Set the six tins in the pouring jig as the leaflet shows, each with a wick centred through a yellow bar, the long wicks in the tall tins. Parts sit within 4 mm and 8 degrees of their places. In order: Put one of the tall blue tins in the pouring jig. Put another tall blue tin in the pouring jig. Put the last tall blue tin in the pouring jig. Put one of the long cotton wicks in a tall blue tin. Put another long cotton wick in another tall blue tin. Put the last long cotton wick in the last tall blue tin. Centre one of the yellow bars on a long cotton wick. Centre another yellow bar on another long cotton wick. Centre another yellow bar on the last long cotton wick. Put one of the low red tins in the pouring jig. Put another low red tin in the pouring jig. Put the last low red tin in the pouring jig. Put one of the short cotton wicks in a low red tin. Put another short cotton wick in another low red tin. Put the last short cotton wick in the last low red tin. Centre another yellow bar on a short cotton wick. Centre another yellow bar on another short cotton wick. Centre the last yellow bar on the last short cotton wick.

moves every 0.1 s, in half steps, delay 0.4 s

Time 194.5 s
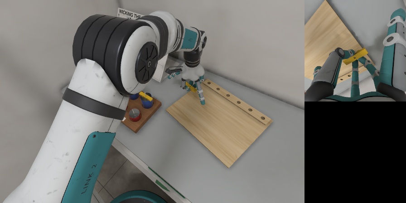C553 R520646371502600504578495563017t500484647i608465633m510513646r490513647l395466636e477532290

R412458461498492501500
R412458461498494501500l501500500
R411460460498494501500
R411460460500492500500
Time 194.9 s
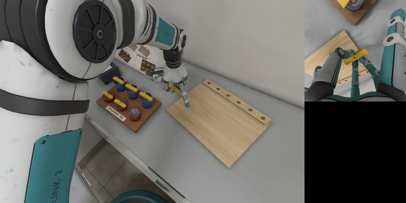C553 R500638363502600504574496567017t500484647i608465634m510513646r490513647l395466636e467517283

R410464461500492500500
R408474460498492501500
R412492461498492501500
R425516467500494503500
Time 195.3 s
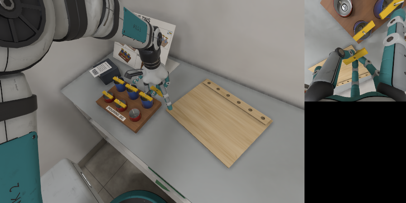C553 R481630355502600504570496571017t500484647i608465634m510513646r490513647l396466636e456507273

R444536474500496503500
R465546483498496501500
R482544491500496500500
R495534494
